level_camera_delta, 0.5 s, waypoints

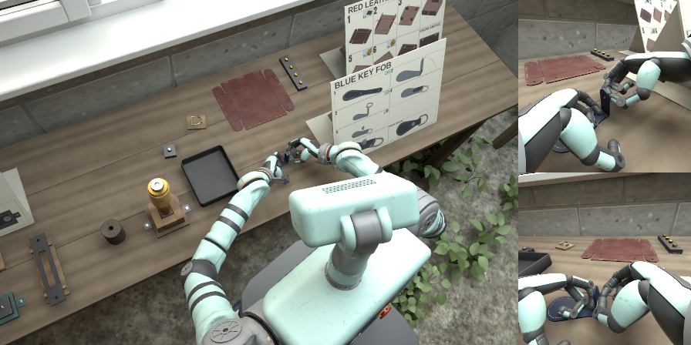R 195 1172 617, -70 68 -22, -30 0 95, 0, tips 14 33 90, 17 42 91, 5 36 58. L 194 1195 584, 71 70 12, 21 -4 -98, 28, tips 13 -11 91, 13 -67 91, 5 -37 62. Base. Camera 1199, 8 90 43, 100 -9 0

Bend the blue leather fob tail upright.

R482501491500500500501t500501499i500498499m500500500 L500504499499500500502t500500500i498496502m500500501 B500500500
